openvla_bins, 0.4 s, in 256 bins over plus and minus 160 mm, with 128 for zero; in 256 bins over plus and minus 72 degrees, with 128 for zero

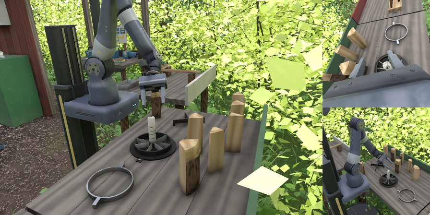R -30 -19 847, 3 87 -50, -98 12 14, 66. Base. Camera 497, -4 -93 -37

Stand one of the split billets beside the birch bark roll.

169 131 94 152 180 106 153 128 128 128
